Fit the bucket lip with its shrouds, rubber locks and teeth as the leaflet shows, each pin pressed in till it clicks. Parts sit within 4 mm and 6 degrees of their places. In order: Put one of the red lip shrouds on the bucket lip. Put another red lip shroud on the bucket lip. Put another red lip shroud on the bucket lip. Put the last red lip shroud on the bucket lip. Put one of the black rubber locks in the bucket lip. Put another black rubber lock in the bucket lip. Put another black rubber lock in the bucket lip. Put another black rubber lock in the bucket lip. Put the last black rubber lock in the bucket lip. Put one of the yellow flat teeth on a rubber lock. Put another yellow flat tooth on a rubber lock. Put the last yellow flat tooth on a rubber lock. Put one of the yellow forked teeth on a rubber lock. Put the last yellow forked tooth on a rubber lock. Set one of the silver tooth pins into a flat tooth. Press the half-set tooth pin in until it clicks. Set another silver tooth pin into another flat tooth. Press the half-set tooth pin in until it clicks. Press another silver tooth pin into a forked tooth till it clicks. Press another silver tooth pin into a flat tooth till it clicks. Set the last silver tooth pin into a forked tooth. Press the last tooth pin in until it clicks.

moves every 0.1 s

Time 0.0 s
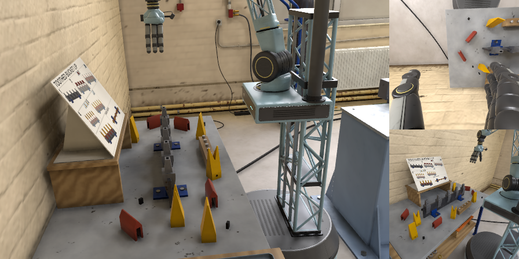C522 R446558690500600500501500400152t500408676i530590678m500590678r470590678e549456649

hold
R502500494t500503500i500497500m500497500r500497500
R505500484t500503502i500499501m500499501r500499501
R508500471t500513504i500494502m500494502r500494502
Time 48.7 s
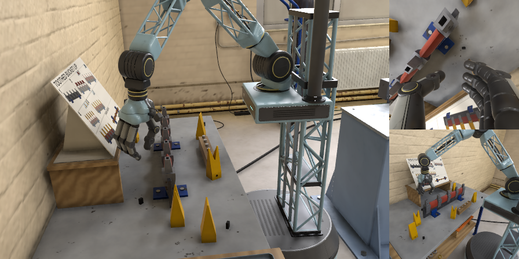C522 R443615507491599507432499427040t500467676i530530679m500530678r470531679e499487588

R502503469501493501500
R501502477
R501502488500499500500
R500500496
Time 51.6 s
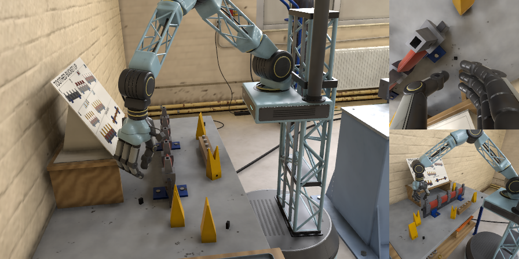C522 R443626497490599508438500422021t500477676i530522678m500521678r470522678e494495579

R498519500
R498520500
R498519500
R498519500
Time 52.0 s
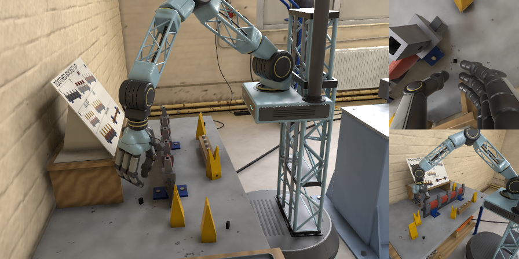C522 R442634497490599508438500422021t500477676i530522678m500521678r470522678e492499577

R498519500
R499518500e493510498
R500516501
R499515500
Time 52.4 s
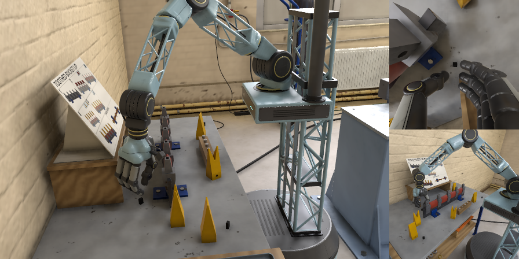C522 R442641497490599508438500422021t500477676i530522678m500521678r470522678e489504575

R499512500
R500511500
hold
R500502500
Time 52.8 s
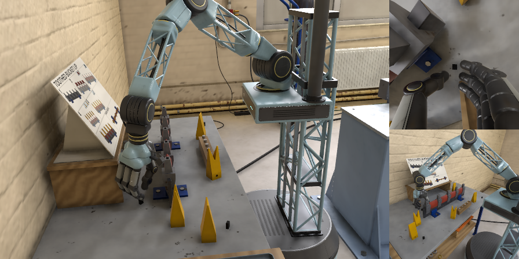C522 R442645497490599508438500422021t500477676i530522678m500521678r470522678e488506574

hold
R500500500
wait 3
R501502500
R501507500
R500513500
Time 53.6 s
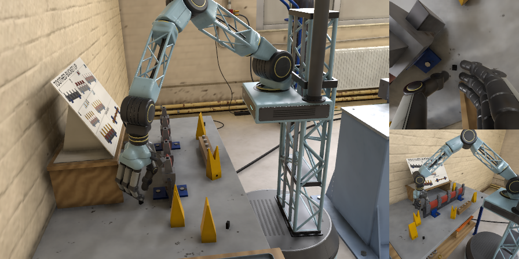C522 R442646497490599508438500422021t500477676i530522678m500521678r470522678e488506573

R499516500
R499516500
R500515500
R500511501
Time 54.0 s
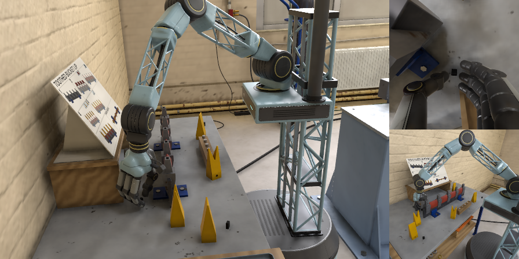C522 R441653497490599508438500422021t500477676i530522678m500521678r470522678e486510571

R500505501
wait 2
R500500500
Rt500502500i500498500m500498500r500498500
Rt500505500i500495500m500495500r500494500
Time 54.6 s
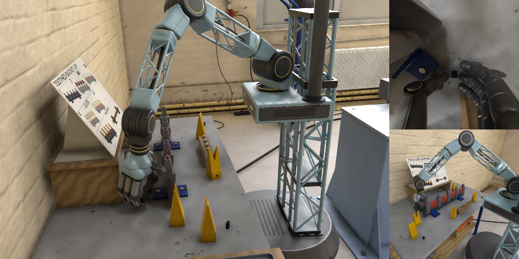C522 R441654497490599508438500422020t500477676i530521678m500520678r470521678e486511571

Rm500495500
Rt500505500i500495500m500495500r500494500
Rt500505500i500495500m500495500r500494500
Rt500501500i500495500m500499500r500494500
